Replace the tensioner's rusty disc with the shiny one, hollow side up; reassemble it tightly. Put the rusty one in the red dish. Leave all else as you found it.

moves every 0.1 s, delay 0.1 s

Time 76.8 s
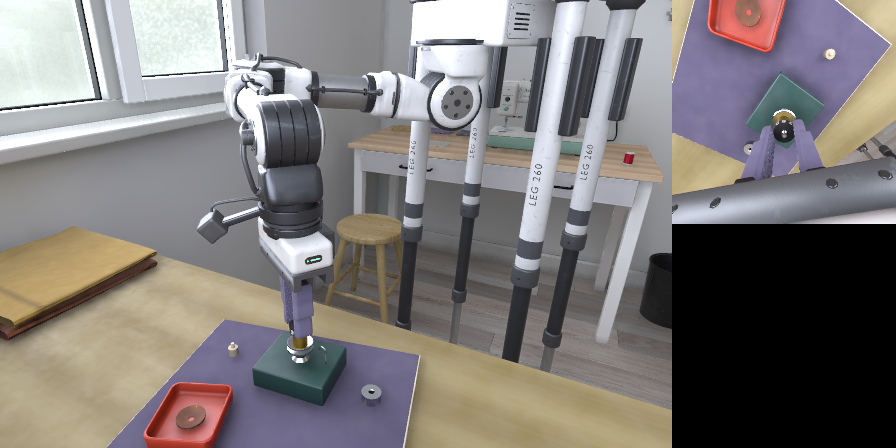C522 R488579358500600500455500590023e467515447

hold
hold
R500501500500500500517
hold
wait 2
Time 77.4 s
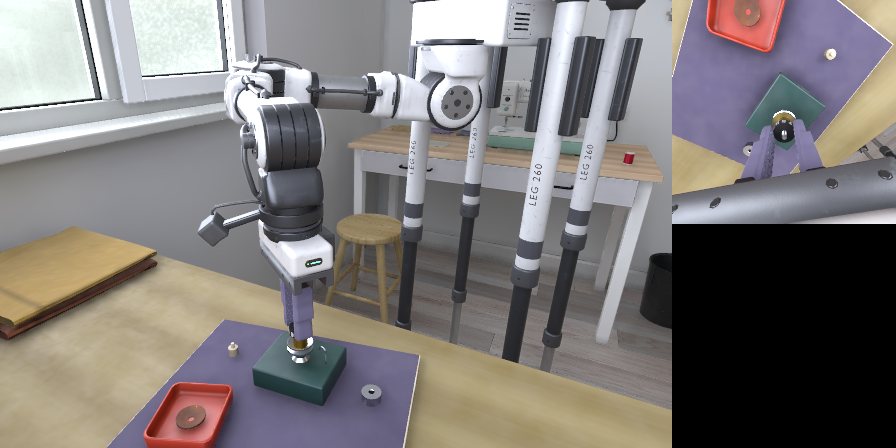C522 R488579358500600500455500590023e467516447

hold
hold
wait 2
R500497500
R500494500
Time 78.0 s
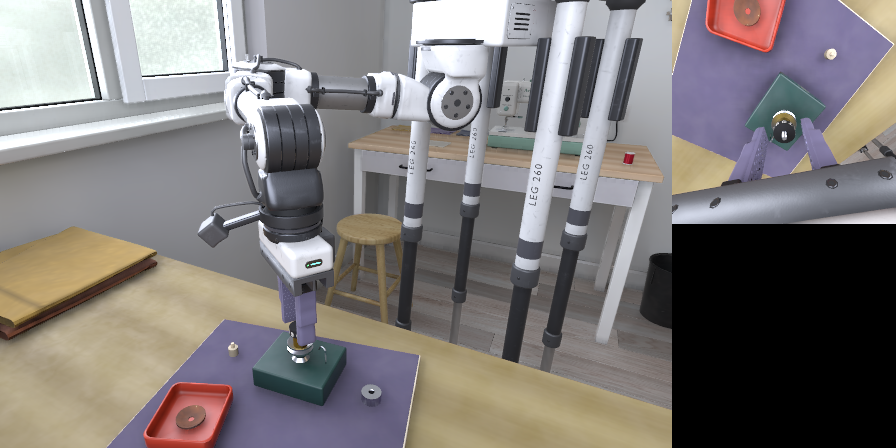C522 R488579358500600500455500590040e467516447

R500489500
R501486499e501490500
R507485497
R515489493
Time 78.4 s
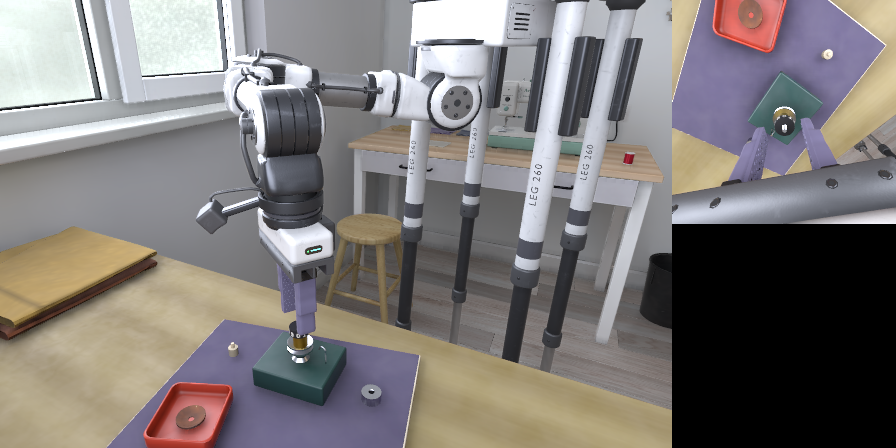C522 R489575358500600500455500590040e467514447

R527496488
R535505484
R539516482e509505470
R537526483e509508472
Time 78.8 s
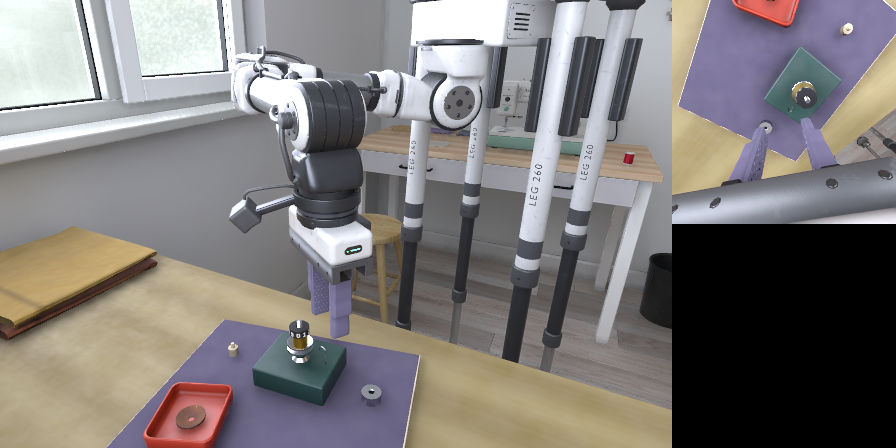C522 R500574353500600500455500590040e469513440

R527531487
R516531492
R506524496
R503515499
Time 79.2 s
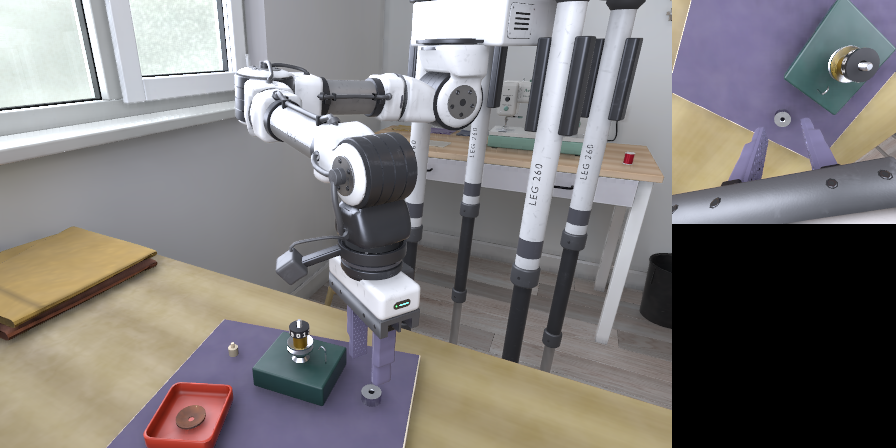C522 R510586348500600500455500590040e472517431

R501507500
hold
hold
hold
R500503500
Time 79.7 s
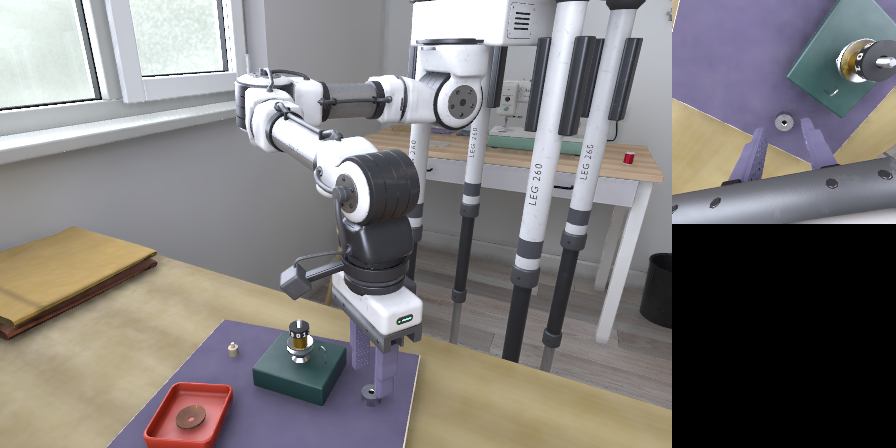C522 R510589348500600500455500589040e472520430

R499507500
R499512500
R500514500
R501513500
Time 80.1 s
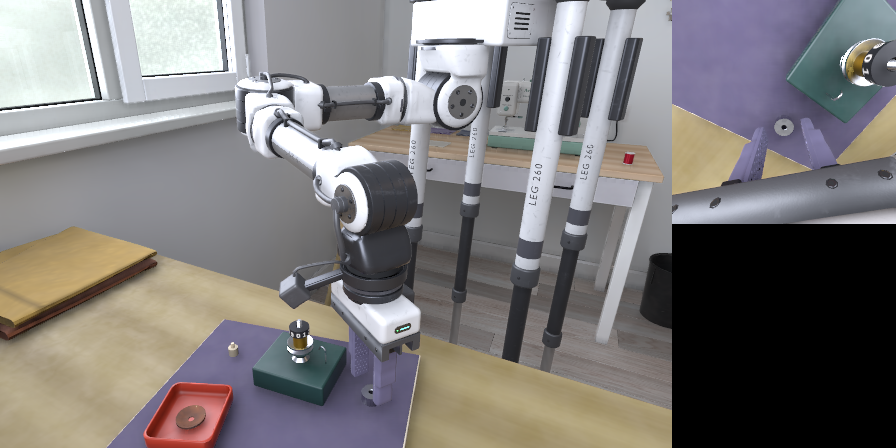C522 R510592348500600500455500589040e472522430

R500509500e500500499
Re500498499
R500501500
hold
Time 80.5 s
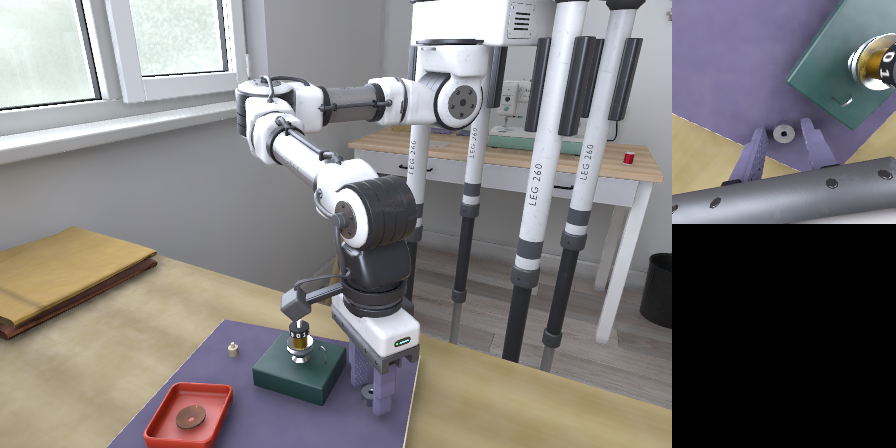C522 R510596348500600500455500589040e472523429

R500500500500500500476
hold
hold
hold
hold
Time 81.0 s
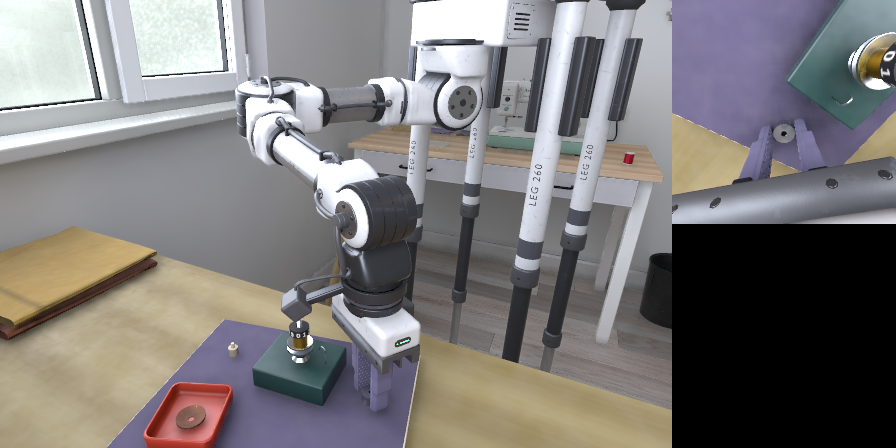C522 R510596348500600500455500589023e472523429

hold
R500500500500500500492
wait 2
R500497500500500500504
R500494500500499500500
R499487500500493500500
R498479501500485500500
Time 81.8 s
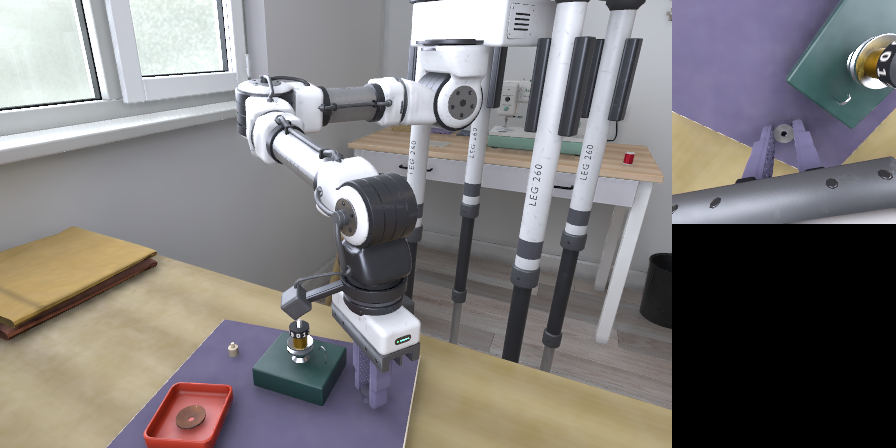C522 R510595348500600500455500589022e472522430

R495470503500476500500
R491464505500469500500e497482509
R483462508500465500500e495479516
R475464511500464500500e493483522
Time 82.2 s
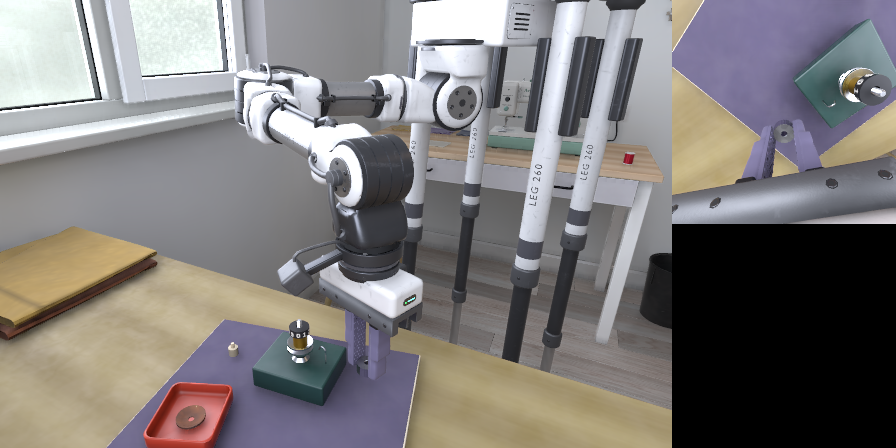C522 R508583349500600500430500571022e471517432

R468472515500464499500e492489526
R466481516500464499500e492496526
R468492515500464500500e493500524
R474499512500465500500e495503518
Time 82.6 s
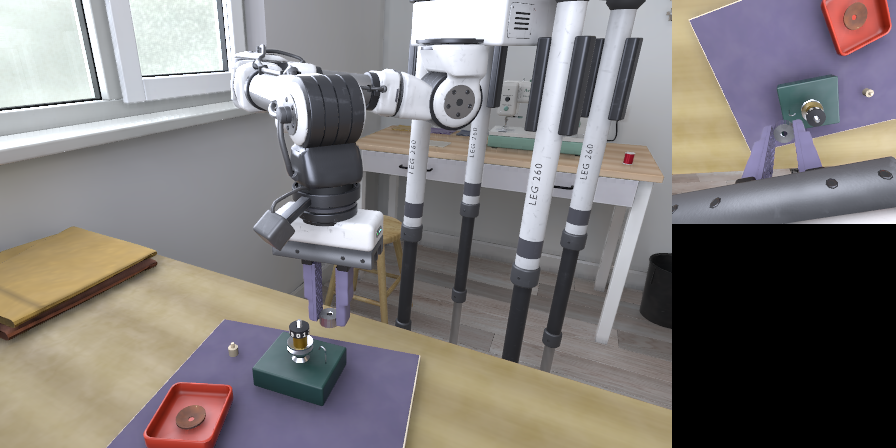C522 R496571354500600500404501528022e468512441

R483504508500471500500
R491505504500479500500
R497504502500488501500
hold
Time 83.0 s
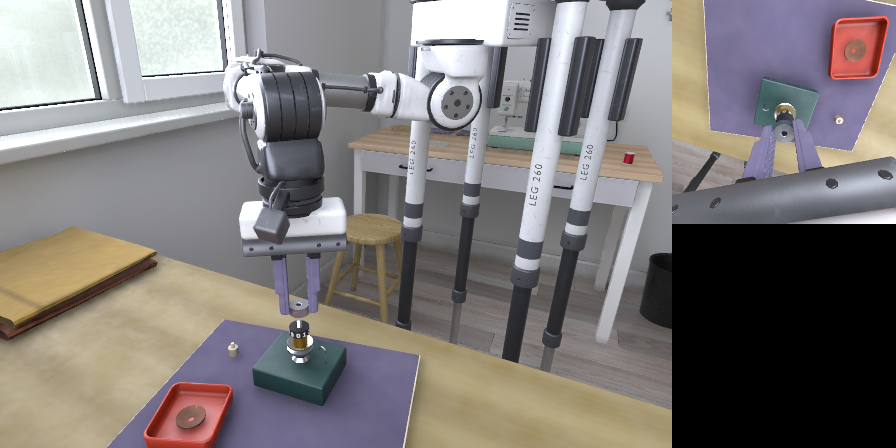C522 R489572358500600500401500488022e467514447

hold
hold
R501502499
R501505499
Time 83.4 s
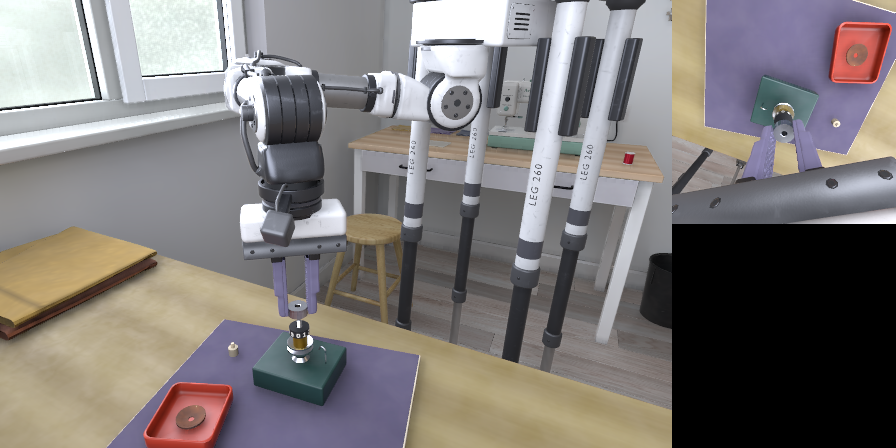C522 R488573358500600500401500484022e467514447

R501506500
R501506500
R500505500
R500504500
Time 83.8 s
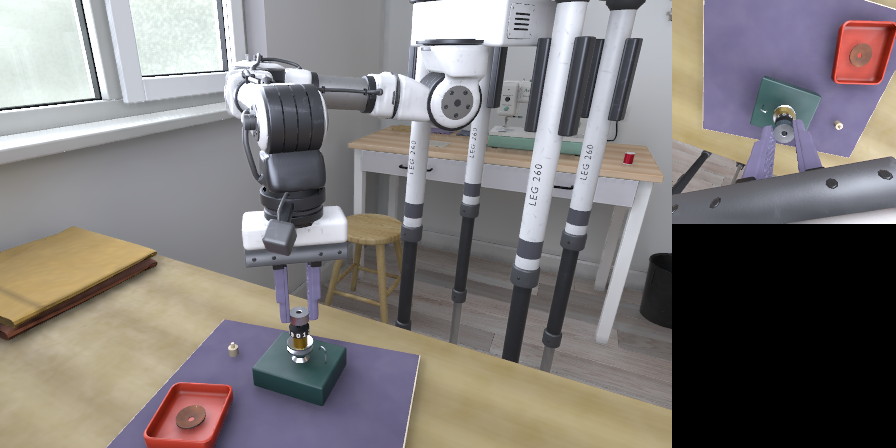C522 R489575358500600500401500484022e467516447

R500503500
R500503500
hold
hold
R500502500500515499492e500497501
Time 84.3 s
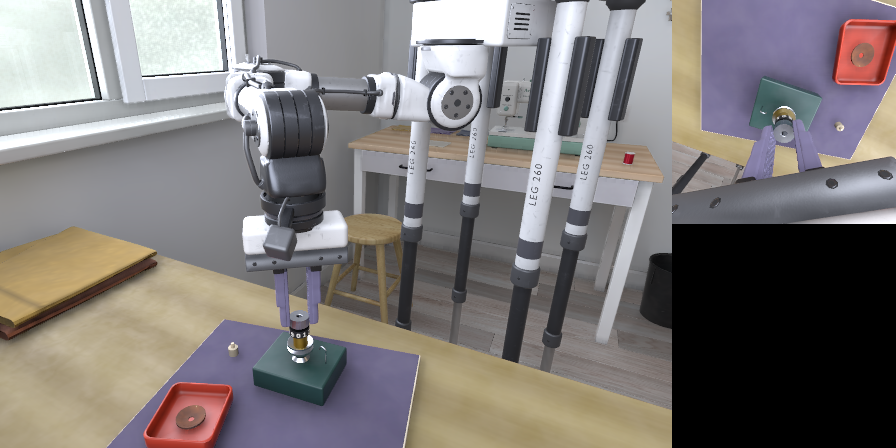C522 R489576358499600500401500484022e467516446

R500502500500532499500
R500502500500546500500
R500502500500554500500e500497501
R500502500500559500500
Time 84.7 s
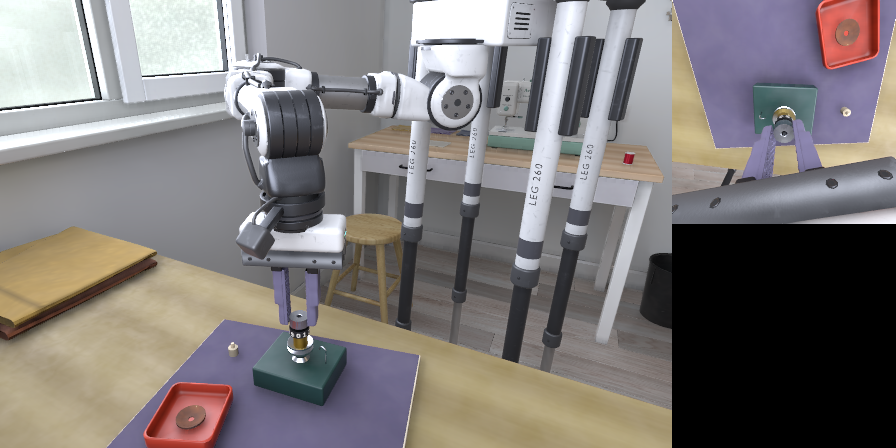C522 R489576358500600500402500521022e467516447

R500502500501560500500e501494498
R501502500501560500500
R501502500501560500500e501495498
R501502499501560500500
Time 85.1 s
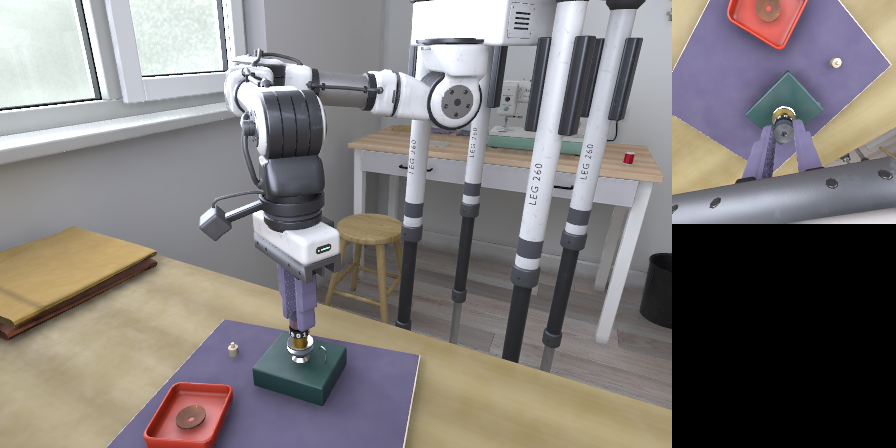C522 R489576358500600500449500586022e467514447

R501502499501560500500e501494499
R501502499501560500500
R501502499501559500500e501493499
R501502499501559500500
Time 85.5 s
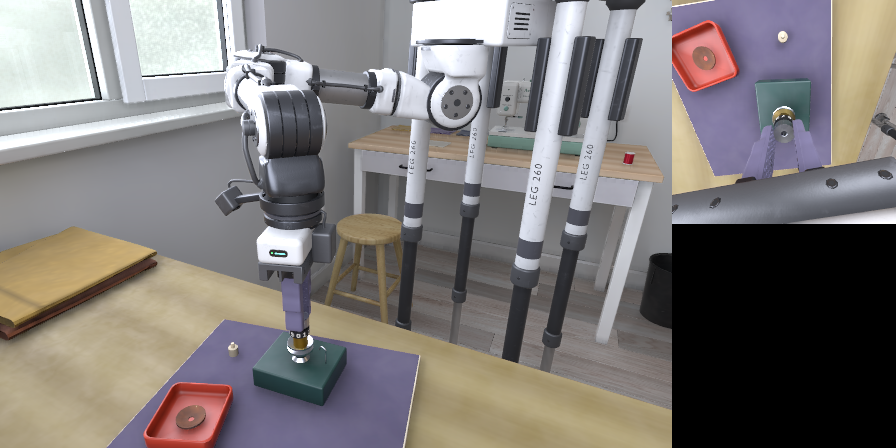C522 R489576358500600499530501595022e467512447

R501502499501560500500e501494499
R501502499501560499500e502492497
R501502499501560499500
R501502499501560499500
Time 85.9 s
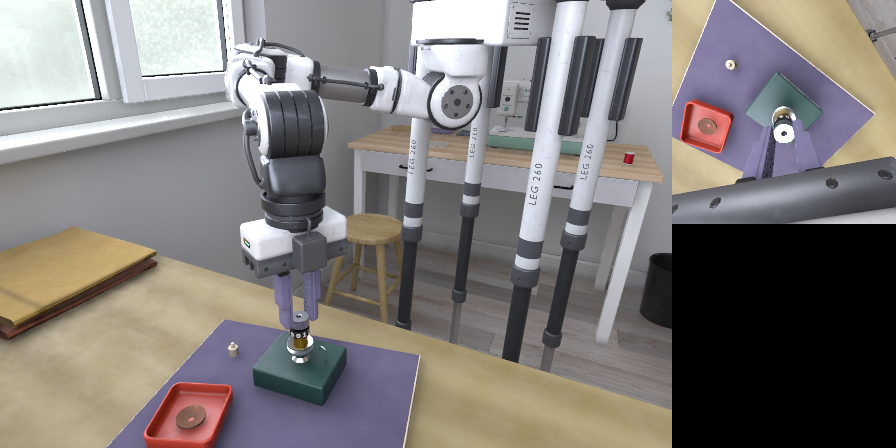C522 R489576359499600500591501542022e467509447

R500502499501560499500e502493497
R500502499501560499500
R500502499500560500500e502491499
R500502499500560500500
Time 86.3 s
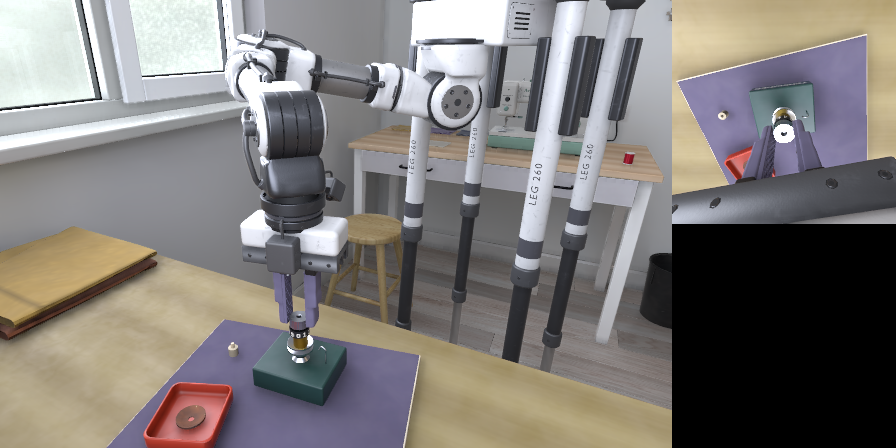C522 R489576359500600500592500461022e468506446

R500502499500560500500e502491499
R500502499500560500500
R500502499501560500500e503489498
R500502499501560500500
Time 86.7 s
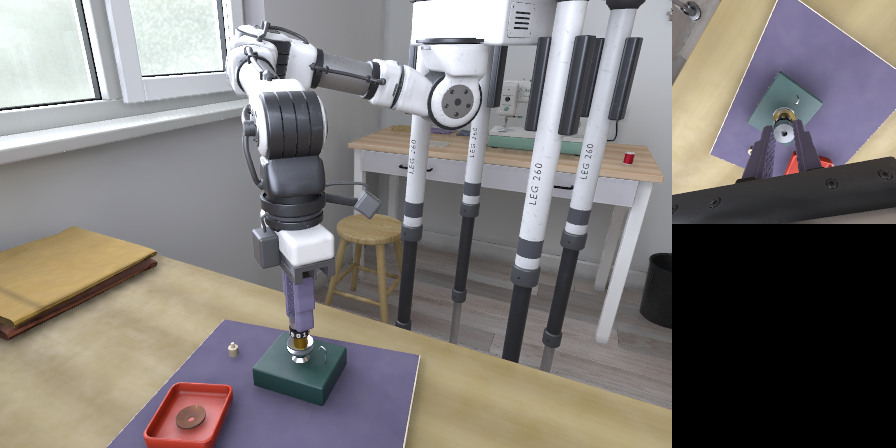C522 R489576358500600500533500406022e469502446

R500502499501560500500e504488498
R500502499501560500500
R500502500501558500500e505487496
R500502500501552500500
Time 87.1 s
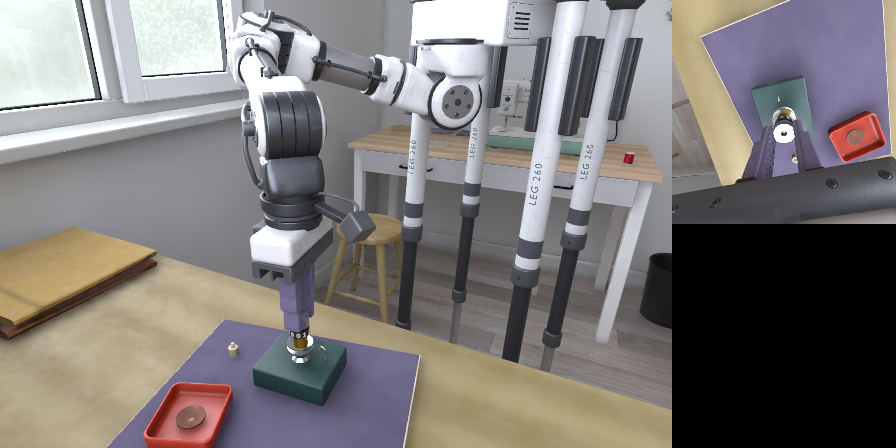C522 R489576358500600499452500412022e470498446

R500502500501542500500
R500502500501525500500
R500502500501510500500
hold
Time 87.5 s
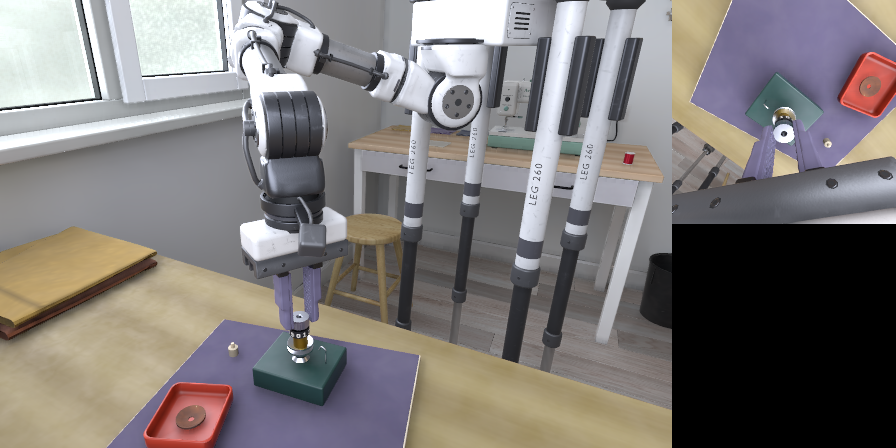C522 R489576358500600499412499452022e471494445

hold
R500502500501500499510
R500502500501500499508
hold
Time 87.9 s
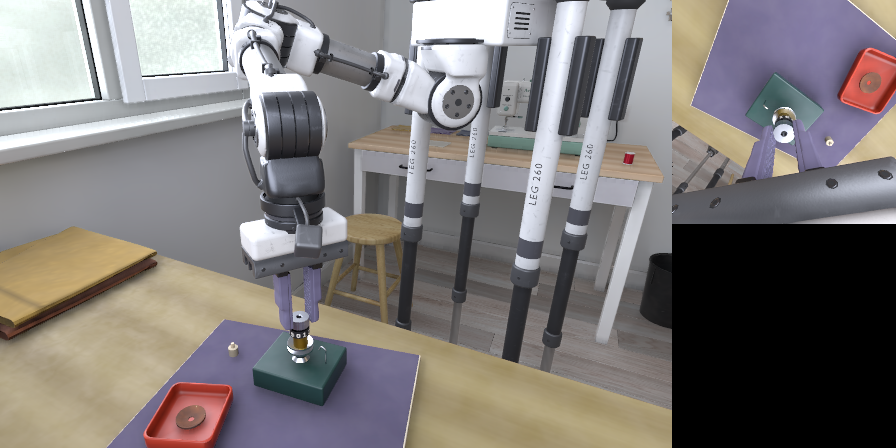C522 R489576358500600499411500454022e471494445

hold
R501500500500497500500
R501499500500484500500e500500500
R500500500500468500500
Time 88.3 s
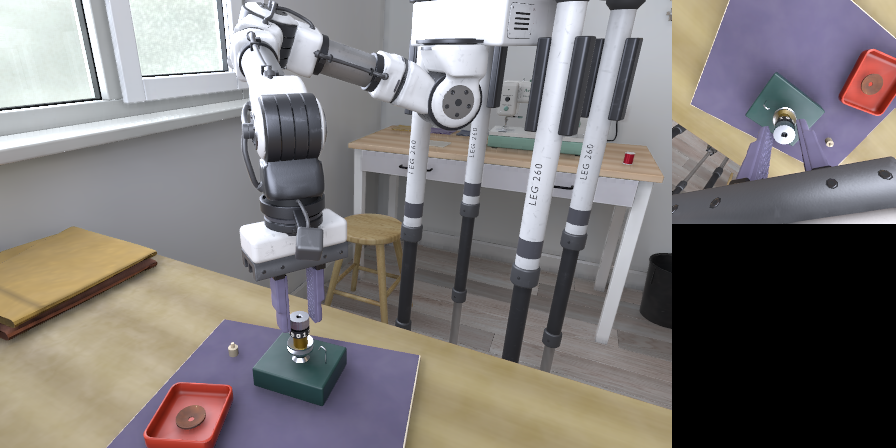C522 R489577358500600500413500451030e471495445

R499500500500454500500e497508501
R499500500499446500500
R500499500499442500500e496511503
R500500500499441500500
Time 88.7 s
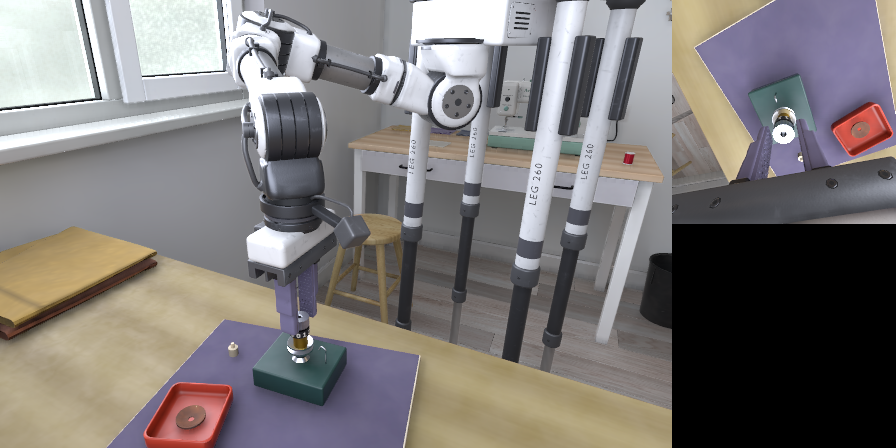C522 R489576358500600500461500408030e470498445

R500500500500441500500e497510502
R500500500500441500500
R500500500500441500500e498508500
R500500500500441499500
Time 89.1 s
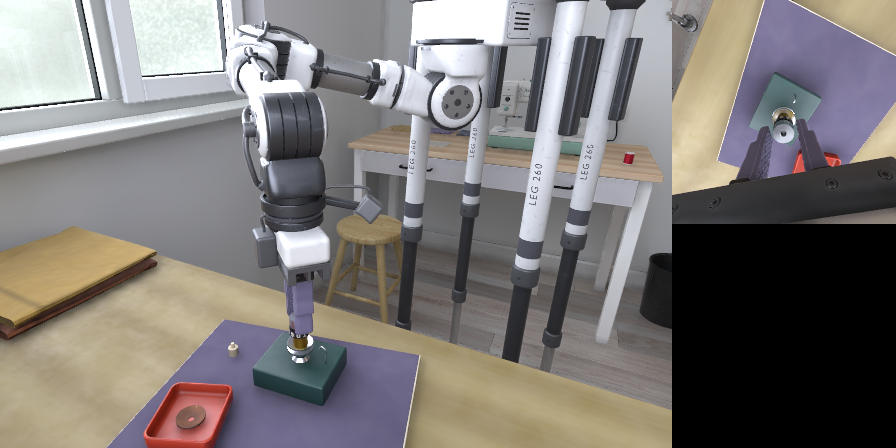C522 R489576358500600500542500409030e469502446

R500500500500441499500e498507502
R500500500499441500500
R500499500499441500500e499506500
R500500500500440500500
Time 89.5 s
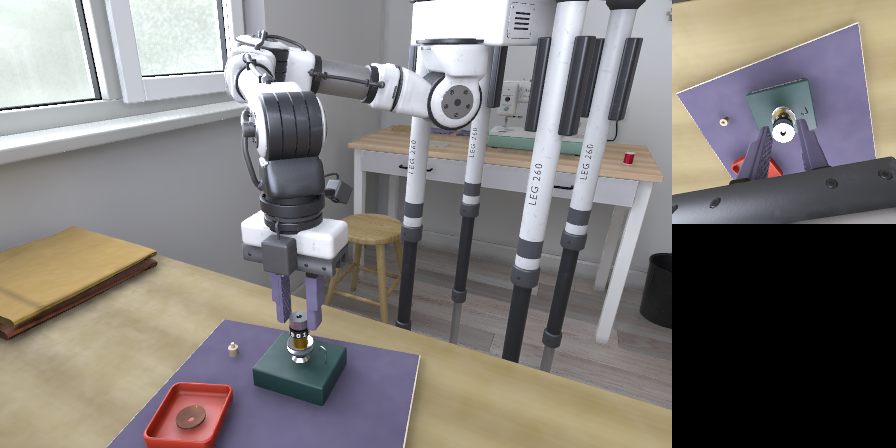C522 R489576358500600500595500470030e468506446

R500500500500440500500e499506500
R500500500499441500500
R500499500499441500500e499506501
R500500500500441500500
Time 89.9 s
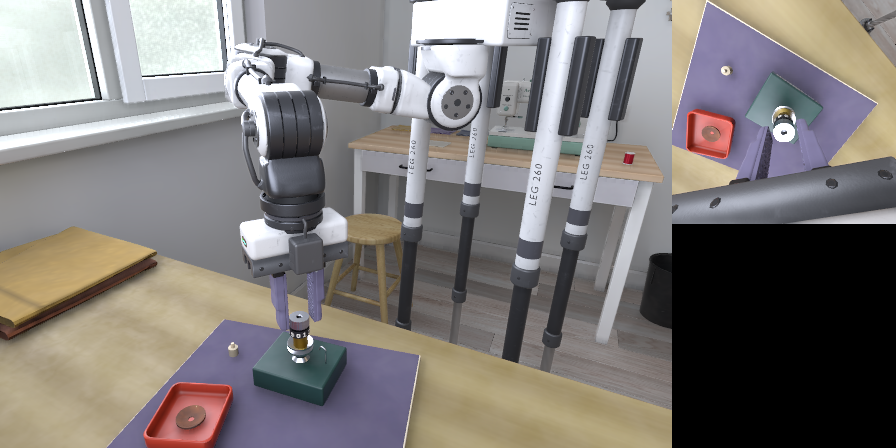C522 R489576358500600500586500551030e467509447

R500500499500441500500e499506500
R500500500499441500500e499505501
R500500500499441500500
R500500500500441500500e500504499
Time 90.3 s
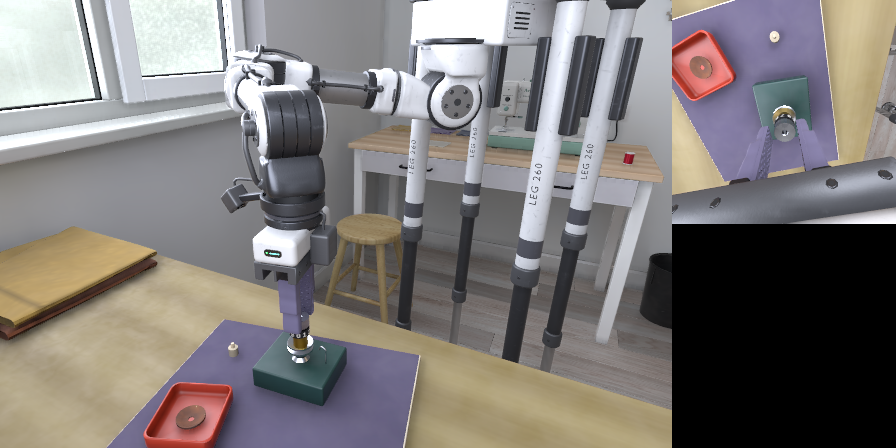C522 R489576358500600500520500598030e467512447

R500500500500441500500
R500499500500441500500e500502499
R500500500499440499500
R500500500499440499500e500502499
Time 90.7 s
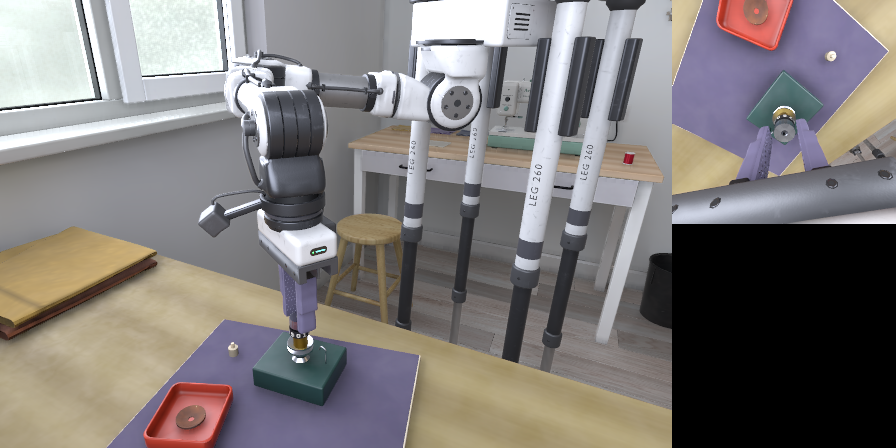C522 R489576358500600500441500581030e467514447

R500501500499441500500
R500499500499442500500
R500500500500448500500e500504499
R499500500500458500486
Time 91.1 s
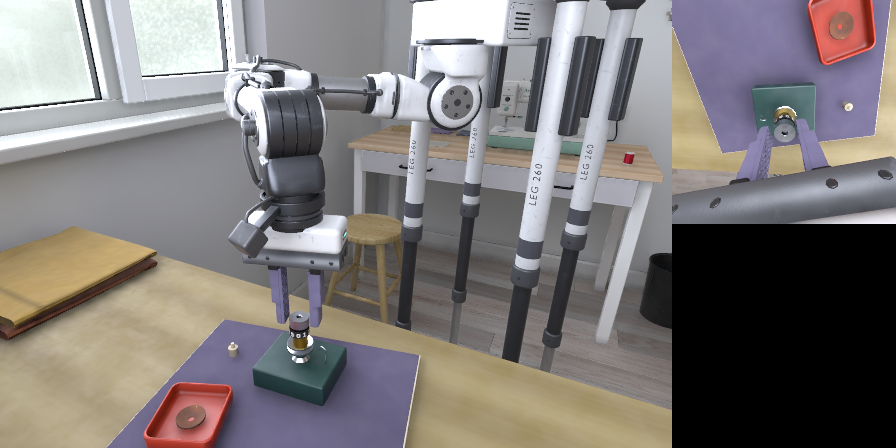C522 R489576358500600500401500512030e466516447

R500500500500475500500
R500500500500490500500
R500500500
hold
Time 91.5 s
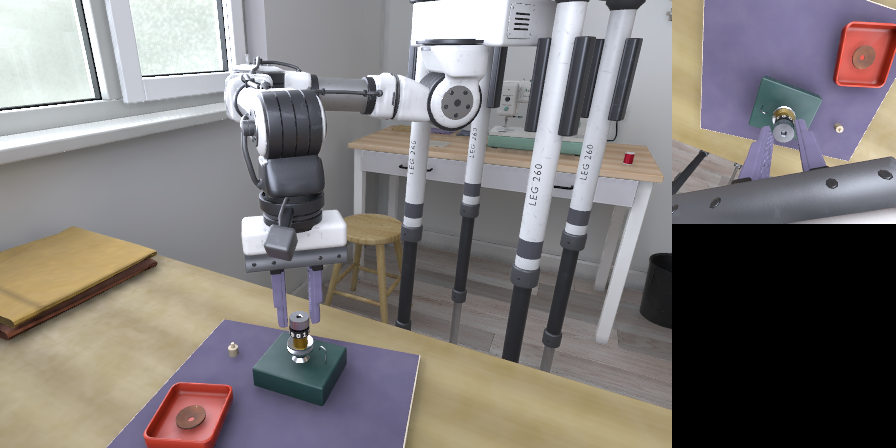C522 R489576358500600500402500481023e466517447

hold
R500500500500502500500
R500500500500511500492
R500500500500523500500e500496501
R500500500500538500500
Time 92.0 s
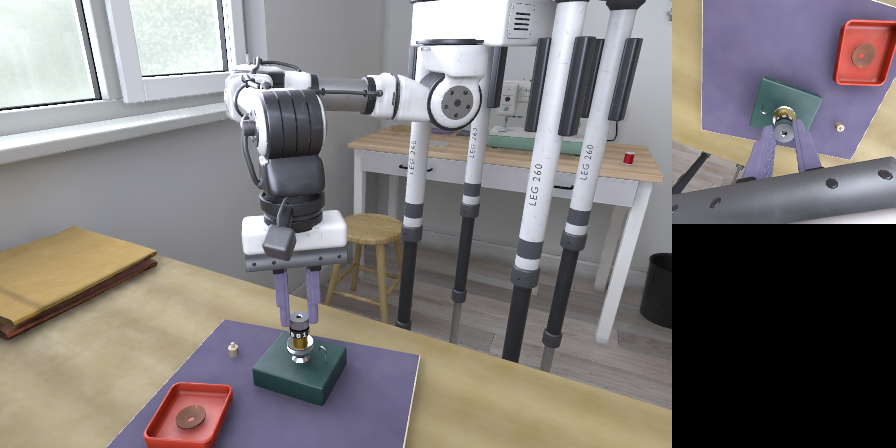C522 R489576358500600500401500487022e466517447

R500500500500550500500e500495501
R500500500501556500500
R500500500501557500500e501493499
R500500500501556500500
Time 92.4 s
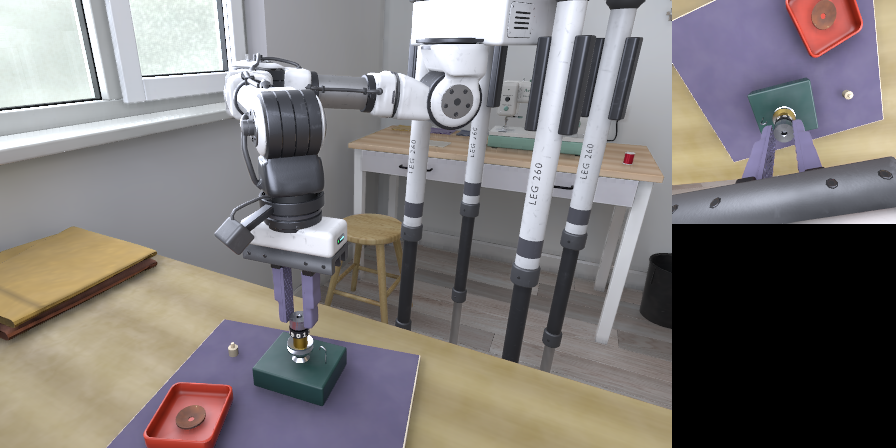C522 R489576358500600500413500549022e466515447

R500500500501556501500
R500500500501557501500e501494498
R500500500501557500500
R501500500501557500500e501494498
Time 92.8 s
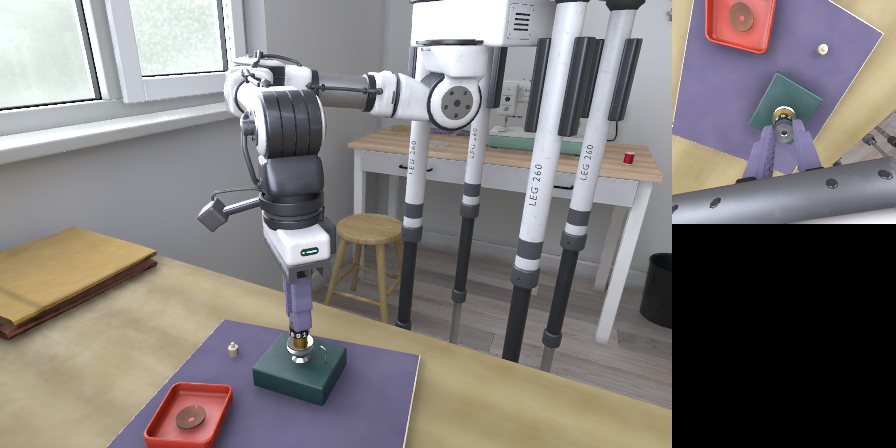C522 R489576358500600499474501596022e467514447

R501500500501557500500
R501500499501557500500e501493499
R501500499501557499500
R500500499501557499500e502491497
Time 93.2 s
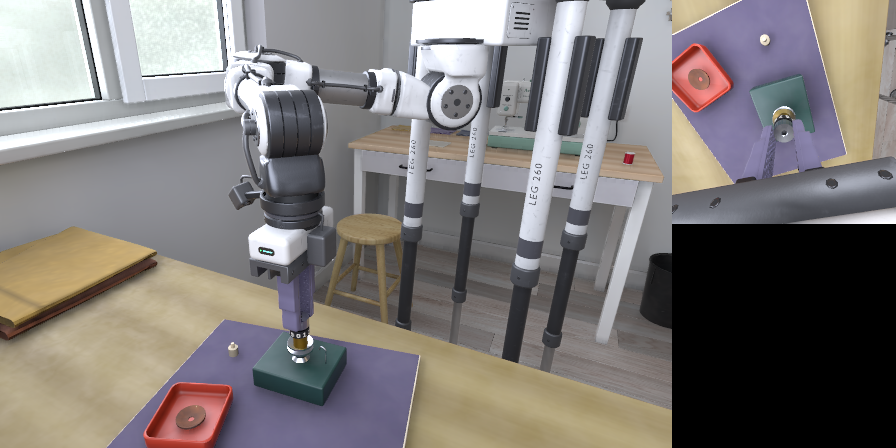C522 R489576358500600499551501586022e467511447

R500500499501557499500
R500500499501557500500
R500500499501557500500e501494500
R500500499500557500500e502490499
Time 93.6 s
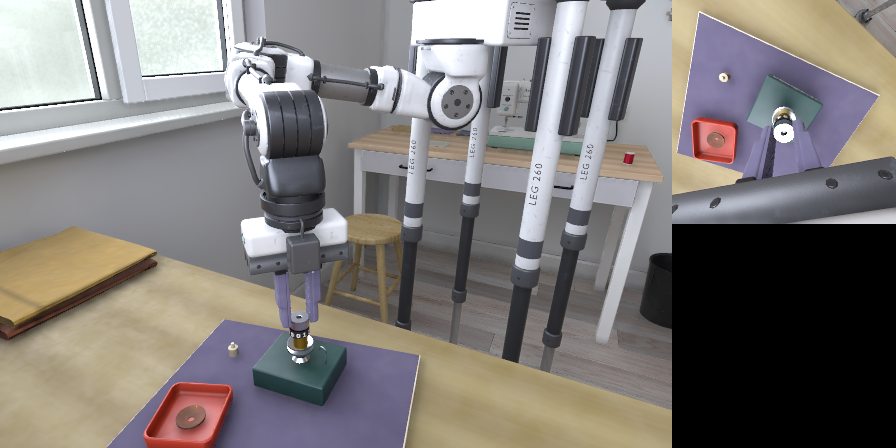C522 R489576359500600500597500523022e467509447

R500500499500557500500
R500500499500557500500e502492498
R500500499500557500500
R500500499500557500500e503490497
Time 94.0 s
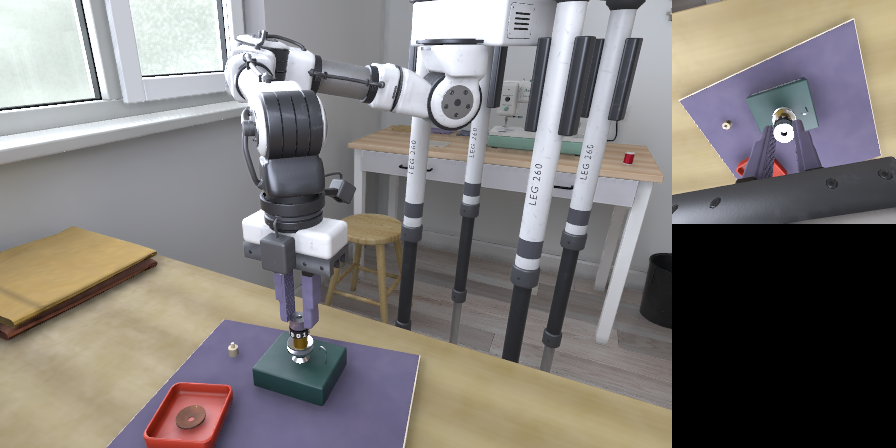C522 R489576358500600500584500446022e468505446

R500500499501557500500
R500500499501556500500e503489498
R500500499501557500500
R500500499501557501500e504488497
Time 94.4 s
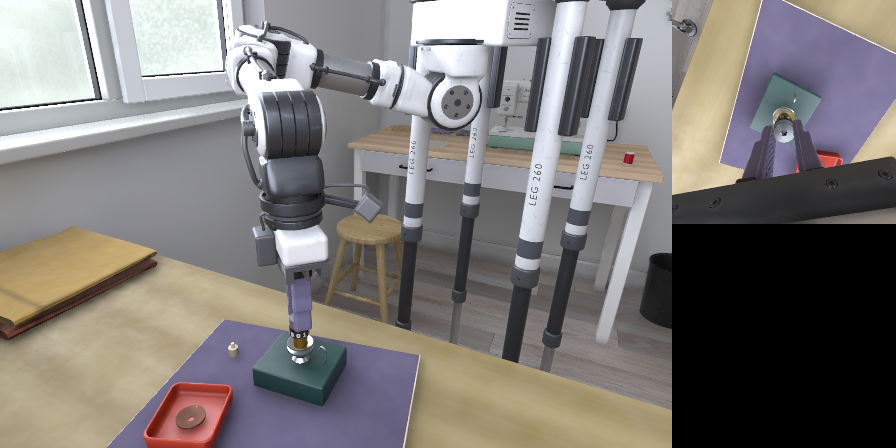C522 R489576358501600500520500402022e469502446

R500500500501557500500
R500500500501557500500e505486496
R500500500501555500500
R500500500501546500500
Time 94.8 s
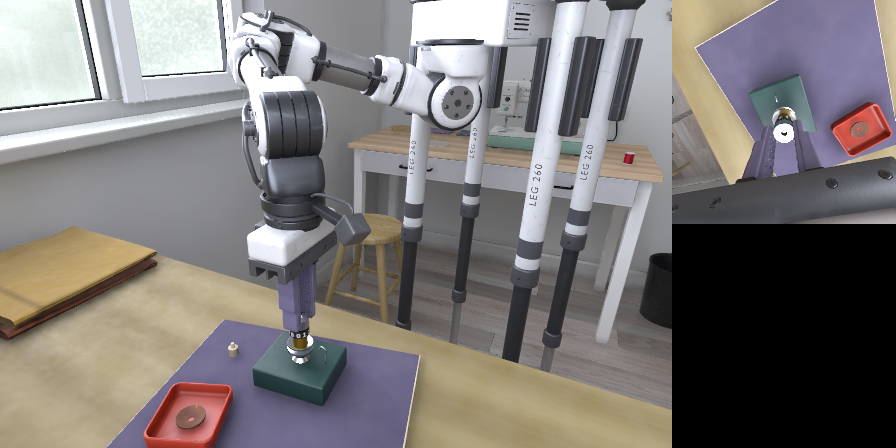C522 R489576358500600499443499418022e470497446

R500500500501534500500
R500500500501518499500e502495498
hold
R500500500500501500500
